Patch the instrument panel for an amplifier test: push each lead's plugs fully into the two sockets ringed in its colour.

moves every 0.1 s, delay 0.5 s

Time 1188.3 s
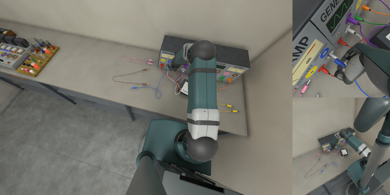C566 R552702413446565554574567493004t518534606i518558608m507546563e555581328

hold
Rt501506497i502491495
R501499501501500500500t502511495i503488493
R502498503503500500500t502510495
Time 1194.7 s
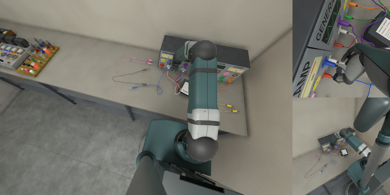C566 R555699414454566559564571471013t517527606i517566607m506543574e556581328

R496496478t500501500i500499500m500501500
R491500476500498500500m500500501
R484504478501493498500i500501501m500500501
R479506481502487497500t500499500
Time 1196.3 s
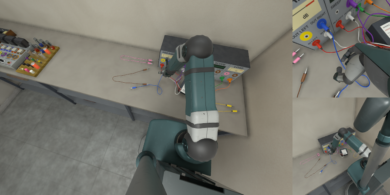C566 R534704394438569537578561515011t517528606i518566608m506543574e547574324

R477506492504483494500
R477506492505483494500
R476507491505483494500
R477507491505484494500
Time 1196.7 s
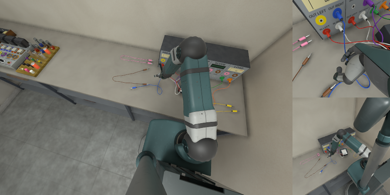C566 R525707390436572526575553539011t517528606i518566608m506543574e543575325

R477507491505484494500
R477506491505484494500
R476506491505483494500
R476506491506483494500
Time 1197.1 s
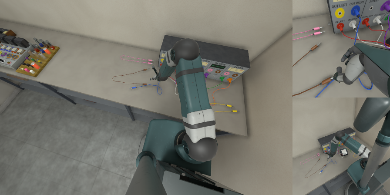C566 R515710386437577515567543560011t517528606i518566608m506543574e537577325

R477507491506484494500
R477507491506484494500
R476506491506484494500
R476506491506484494500
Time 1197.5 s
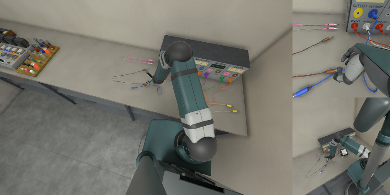C566 R505713381443582505552531580011t517528606i518566608m506543574e531580325

R477506491506484494500
R477507490506484494500
R477507490507484494500
R476506490507484494500
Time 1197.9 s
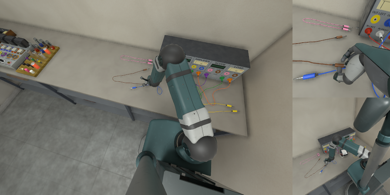C566 R497716378449586500535521591011t517528606i518566608m506543574e526582324

R476506490507484494500
R478506491507485494500
R486504494504490496500
hold
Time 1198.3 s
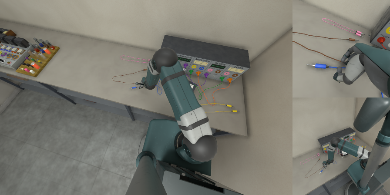C566 R487719374459591497512509599011t517528606i518566608m506543574e519586323

R499500499
hold
R499501500
R493505505500499500500
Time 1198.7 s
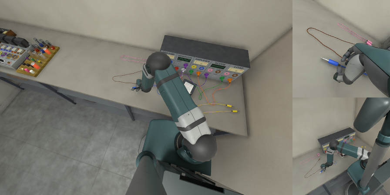C566 R479722370467594498493500600011t517528606i518566608m506543574e514589322

R488509509
R490512508500499500500
R495513504
R499511501
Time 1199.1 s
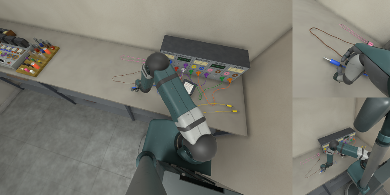C566 R478722370468595497491500600011t517528606i518566608m506543574e513589321

R500508500
R501505500
hold
hold
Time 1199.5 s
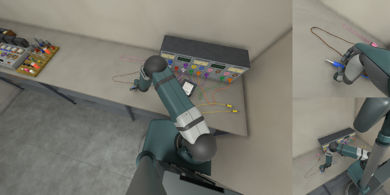C566 R475726373468595497490500600011t517528606i518566608m506543574e512593322

R500500500
Rt500505500i500495500
hold
Ri500495500
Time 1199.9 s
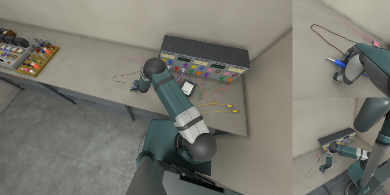C566 R474729373468595497490500600011t517528606i518566608m506543574e511597322

R500501500i501494500
Rt500499500
Rt500499499i500497498
Rt501507496i501493495m500500497
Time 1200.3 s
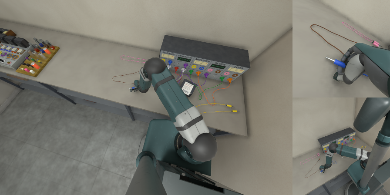C566 R474729373468595497490500600008t517530606i518564608m506543574e511597322

Rt502514493i503488492
Rm500500497
Rt501514494i501487494m500500497
Rt502514493i497487493m500500497
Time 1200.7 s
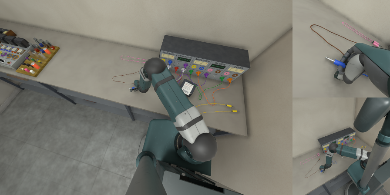C566 R474729373468595497490500600005t517531606i518559608m506543574e511597322

Rt503514493m500500497
Rt504515492i497487492m500500497
Ri498486492m500500497
R500498500i500485491m500500497
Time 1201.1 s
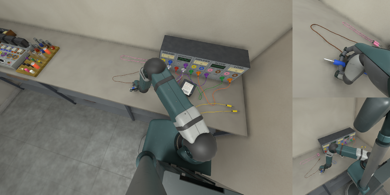C566 R474729373468595497490500600001t517534605i525557607m506543571e511597322

R499492500t503515491m500500497
R500486501
R501480502
R506477502499502500500m500501499
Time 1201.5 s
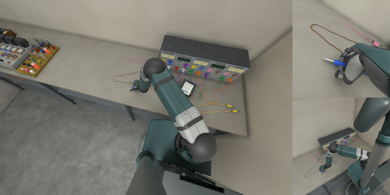C566 R474729373468595497490500600001t517534606i520557607m506544567e511597322

R516476501497506501500
R528477501494511502500
R538479501493514503500
R544481500492516503500
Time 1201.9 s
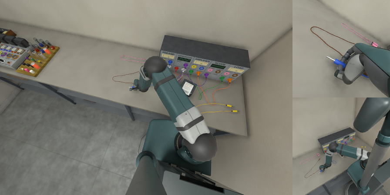C566 R475725373468595497490500600001t519534605i518557608m506544564e512594322

R546483499492517503500
R547484499492517503500
R547485500493518503500
R546485500493518503500
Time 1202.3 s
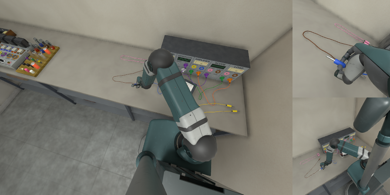C566 R485714374464593495504507600002t519534605i518557608m506545563e518582321

R546485500493518503500
R545485500493518503500
R545486499494518503500
R545487500494518503500
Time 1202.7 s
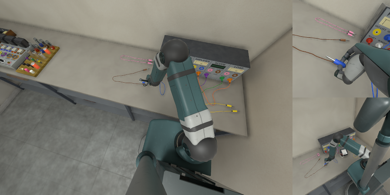C566 R501708373459591494525517595002t519534605i518557608m506545563e527574321

R545488501494518503500
R545490502494518503500
R545492502494518503500
R545493503495518503500
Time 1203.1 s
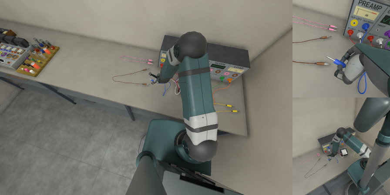C566 R519702373453588497548528583002t519534605i518557608m506545563e538567319

R545494503495518503500
R545495504495518504500
R545496505495518504500
R546497505495518504500
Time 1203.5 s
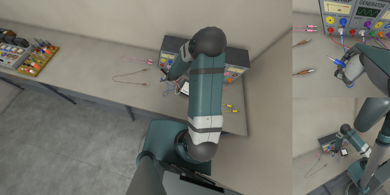C566 R540697374448585504568539563002t519534605i518557608m506545563e550561316

R546497506495518504500
R546496505496518504500
R546496504496518504500
R546496503495518504500
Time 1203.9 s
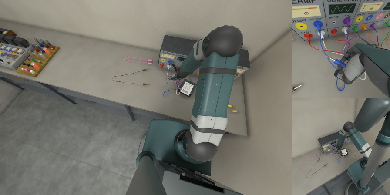C566 R556695376446583511578545543002t519534605i518557608m506545563e558560315

R547495501495518504500
R546493498496518504500
R545490494496519504500t500515492m500501499
R544488490496519504500
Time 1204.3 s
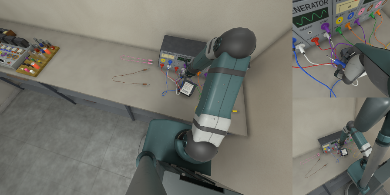C566 R574693379445581520584552518002t519534605i518557608m506545563e567561315

R543487487496518503500
R540492491496517504500
R536507507495516504500
R530522523495514504500
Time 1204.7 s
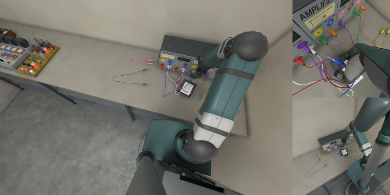C566 R593690379447580529582557491002t519534605i518557608m506545563e576563313

R521531532495511504500
R513531533496508503500
R507526528
R505518520499502500500
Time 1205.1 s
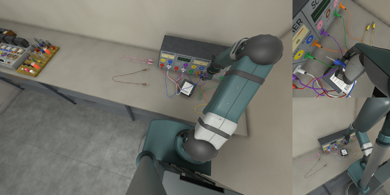C566 R611686376452579538573560467002t518535605i518558608m506545562e584562310

R502509510500501500500
hold
hold
R500499500
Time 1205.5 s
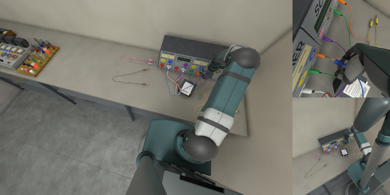C566 R619699388453580539564560452002t518535605i518558608m506545562e590581318

hold
hold
hold
R500500499503496498500
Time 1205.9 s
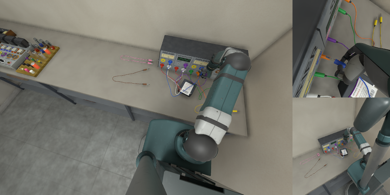C566 R620702392454580539563560452002t518535605i518558608m506545562e590589321

R501501499507492496500
R501501499508491495500
R500501499508492495500
R500500499508492494500
R500500499507492494500
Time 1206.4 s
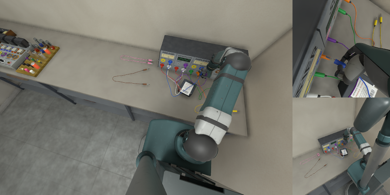C566 R620702393454580539563561452002t518535605i518558608m506545562e590589321

R501500499504495496500
R501500500
hold
R500501500500500500500
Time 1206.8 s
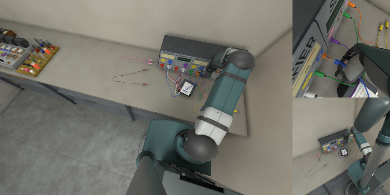C566 R620703392454579542572560466002t518535605i518558608m506545562e590585320

R500500500
R500500502498501501500
R501500506496503503500
R502500508
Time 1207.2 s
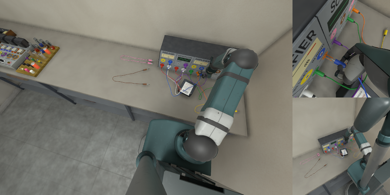C566 R620703392455578544578558476002t518535605i518558608m506545562e590583319

R503500509
R502500508
R501500506
hold
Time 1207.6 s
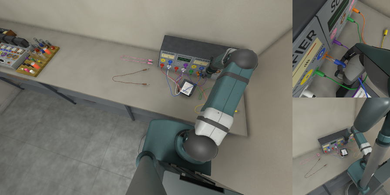C566 R620703393455578543577558475002t518535605i518558608m506545562e590583319

R501499503
hold
R501499503500500500500
hold
